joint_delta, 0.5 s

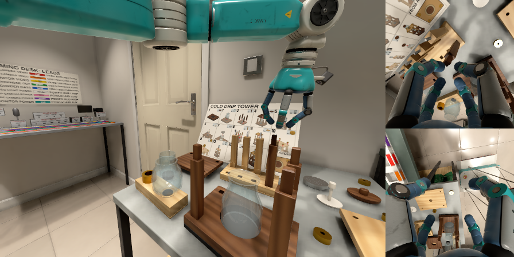R joints 100 94 -59 126 -55 103 116, 312 -320 328, 1 1 -100, -57 82 0, 78, tips 0 -46 123, 45 0 123, 0 46 123, -46 0 123. L joints 106 27 -82 67 -85 91 -30, 557 58 215, 16 13 -98, -1 -99 -13, 24, tips 0 19 123, 19 0 123, 0 -19 123, -19 0 123. Torso joints 349. Base. Head 35 10. Camera 154 53 256, 81 57 -18, 57 -82 0

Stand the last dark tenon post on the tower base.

R500500500500500500500501t500499500i500500500m500500500r500500500 L465495483497477466501501t500500499i501500500m500500500r500500500 B500500500
